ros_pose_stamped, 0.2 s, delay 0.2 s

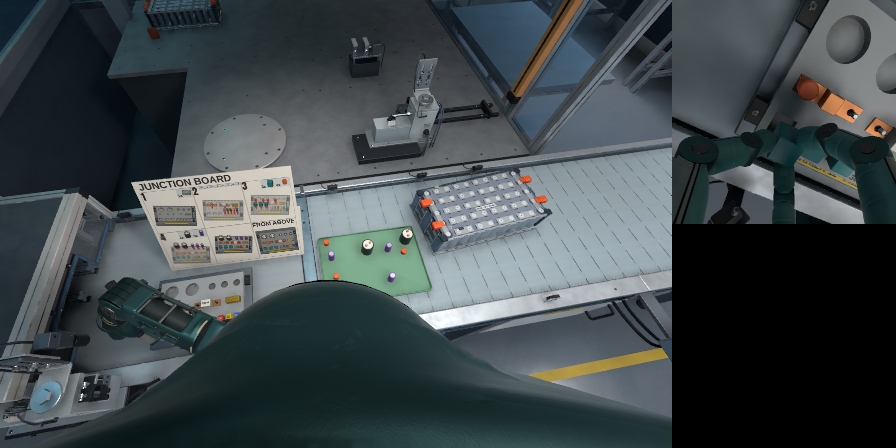R 267 458 79, 1 -1 -100, 8 -100 1, 22, tips 0 -17 151, 18 10 151, -18 10 152. Base. Camera 96 -4 855, 50 -4 -87, -8 -100 0
pose: {position: {x: 0.2671, y: 0.4580, z: 0.0792}, orientation: {x: 0.999, y: 0.042, z: 0.003, w: 0.005}}
gripper: {position: 0.0217}
thumb: {thumb_x: 0.0000, thumb_y: -0.0166, thumb_z: 0.1506}
index: {index_x: 0.0176, index_y: 0.0101, index_z: 0.1514}
middle: {middle_x: -0.0179, middle_y: 0.0103, middle_z: 0.1516}
base: {forward: 0.0000, left: 0.0000, turn_left: 0.000}

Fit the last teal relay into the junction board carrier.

pose: {position: {x: 0.2662, y: 0.4601, z: 0.0693}, orientation: {x: 0.999, y: 0.043, z: 0.003, w: 0.001}}
gripper: {position: 0.0069}
thumb: {thumb_x: 0.0000, thumb_y: -0.0125, thumb_z: 0.1490}
index: {index_x: 0.0046, index_y: 0.0051, index_z: 0.1454}
middle: {middle_x: -0.0038, middle_y: 0.0043, middle_z: 0.1455}
